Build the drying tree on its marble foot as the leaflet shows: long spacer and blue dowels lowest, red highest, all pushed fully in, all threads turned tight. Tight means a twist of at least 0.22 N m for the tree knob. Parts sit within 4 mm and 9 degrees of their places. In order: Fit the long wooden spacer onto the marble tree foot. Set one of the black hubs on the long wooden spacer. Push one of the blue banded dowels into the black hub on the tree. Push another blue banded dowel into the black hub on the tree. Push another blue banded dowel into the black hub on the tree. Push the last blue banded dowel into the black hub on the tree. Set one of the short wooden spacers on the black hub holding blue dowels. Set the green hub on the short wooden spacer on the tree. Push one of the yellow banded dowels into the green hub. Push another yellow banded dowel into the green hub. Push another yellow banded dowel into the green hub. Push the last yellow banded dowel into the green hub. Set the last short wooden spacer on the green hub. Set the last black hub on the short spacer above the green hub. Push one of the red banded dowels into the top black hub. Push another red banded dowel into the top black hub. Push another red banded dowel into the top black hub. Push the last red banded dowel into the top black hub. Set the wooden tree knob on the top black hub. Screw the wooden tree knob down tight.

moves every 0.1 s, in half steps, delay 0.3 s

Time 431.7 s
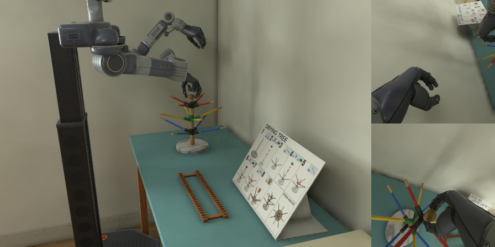C519 R503603675501600500599499488037t515521624i524573625m506573625r490540566l479539559e487556600 L517545733552582526433520571019t515470624i524436626m506436625r490460566l479461560e422561733

hold
Rm500501500
R498484497i500501500
R498458497
R509438488
R526432470
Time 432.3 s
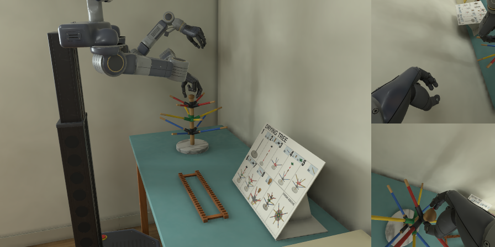C519 R503603675501600500599499488046t515516624i524577625m506578625r490540566l479539559e487556600 L517545733552582526433520571019t515470624i524436626m506436625r490460566l479461560e422561733

R545444451
R562462437e534484440
R570478430e533490431
R571486429e528496427
R572492430e523498430
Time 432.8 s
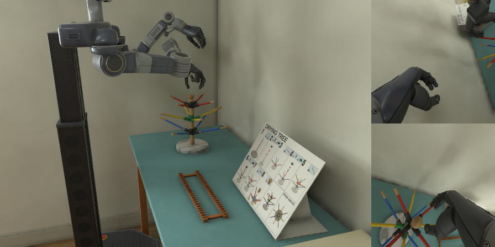C519 R508589669501600500599499488046t515516624i524577625m506578625r490540566l479539559e491551595 L517545734552581526433520571019t515470624i524436626m506436625r490460566l479461560e422561733

R572496430500500500500e518502430
R572498430e514502435
R574498429e511498442
R573498432
R568498435
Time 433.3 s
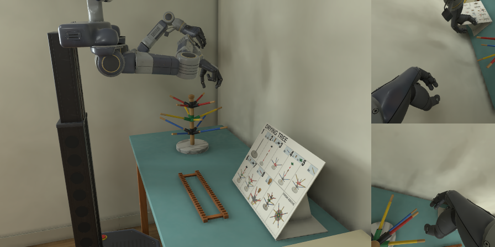C519 R529586651500600500599500488046t515516624i524577625m506578625r490540566l479539559e499549576 L517545733552582526433520571019t515470624i524436626m506436625r490460566l479461560e422561733

R559498443
R550498451
R533498466
R513500483
hold
